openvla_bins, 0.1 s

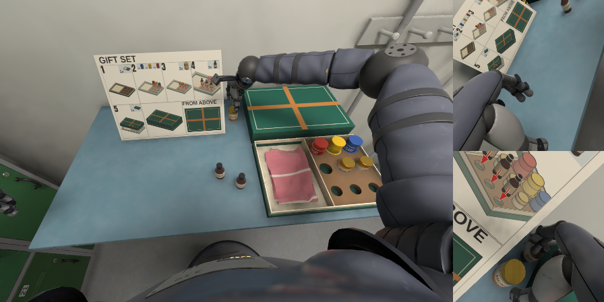R 29 -206 707, 0 57 82, -26 -79 55, 61, tips 15 9 124, 24 84 125, 7 85 126, -10 41 66, -21 39 60. L -471 147 324, 0 57 82, -58 67 -47, 65, tips 15 -7 125, 24 -87 126, 6 -87 125, -10 -40 66, -21 -39 59. Base. Head -10 55. Camera 554, 0 -57 -82

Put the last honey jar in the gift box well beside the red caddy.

128 130 131 128 128 128 157 128 130 128 128 127 128 128 126 128 128 128 128 128 128 128 128 128 128 128 128 128 175 128 128 128 128 128 128 128 128 128 128 128 128 128 128 128 128 128 128 128 128
